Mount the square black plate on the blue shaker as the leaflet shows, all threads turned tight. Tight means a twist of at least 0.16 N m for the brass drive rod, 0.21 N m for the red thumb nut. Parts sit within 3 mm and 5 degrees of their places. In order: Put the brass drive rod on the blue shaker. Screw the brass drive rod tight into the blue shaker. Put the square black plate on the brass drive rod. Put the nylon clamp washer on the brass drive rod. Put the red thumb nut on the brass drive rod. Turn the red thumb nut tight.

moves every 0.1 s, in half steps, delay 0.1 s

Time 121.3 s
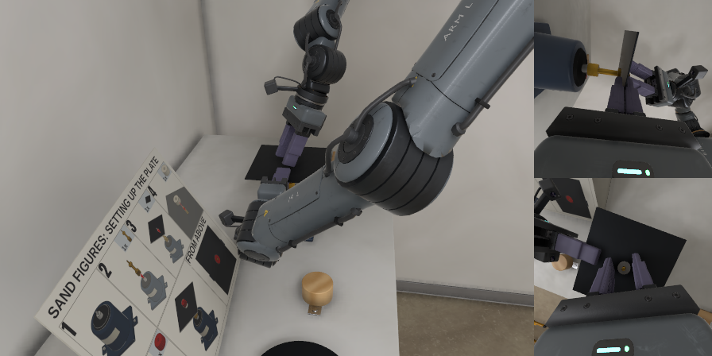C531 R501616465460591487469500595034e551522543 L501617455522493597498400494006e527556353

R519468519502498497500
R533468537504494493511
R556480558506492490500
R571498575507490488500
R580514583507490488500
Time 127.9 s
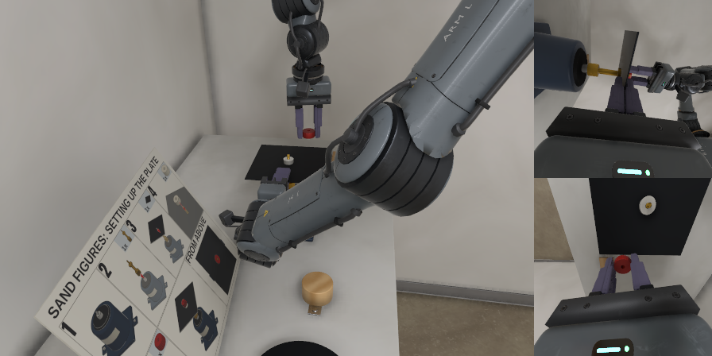C531 R514610482500600500400500494029e540506541 L501617455522493597498400494006e527556353

R447502448500446500500
R468512468499464502500
R487514487499484502500
R498510499500494500500
R498502499
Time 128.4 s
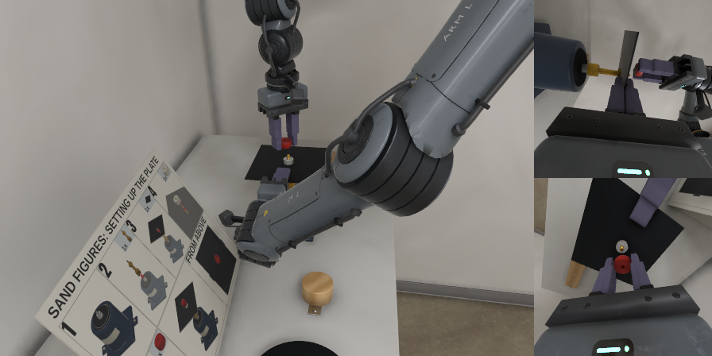C531 R502610470500600500411500454029e530504528 L501617455522493597499400494006e527556353

hold
hold
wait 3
R503500495
R506502490
R509506485
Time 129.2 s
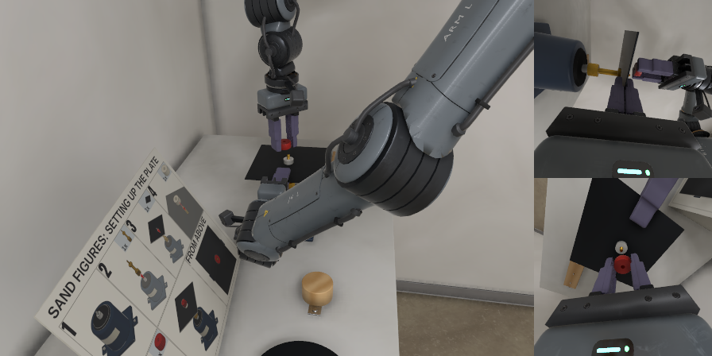C531 R502610470500600500412500453029e529505527 L501617455522493597499400494006e527556353

R508506484
R506506487
R503506495
hold
R501502498
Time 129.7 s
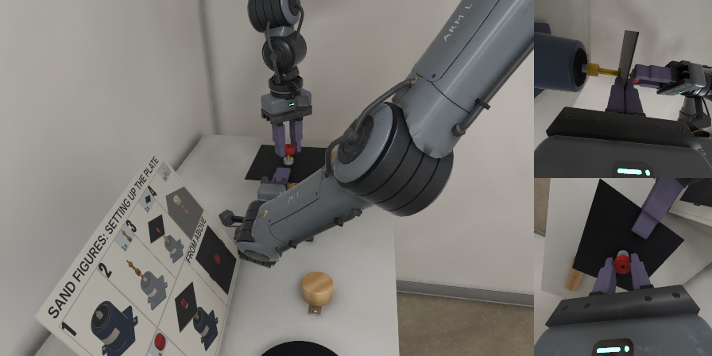C531 R503611466500600500412500453029e529506525 L501617455522493597499400494006e527556353

hold
R500500500
hold
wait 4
R498504499
R498508499
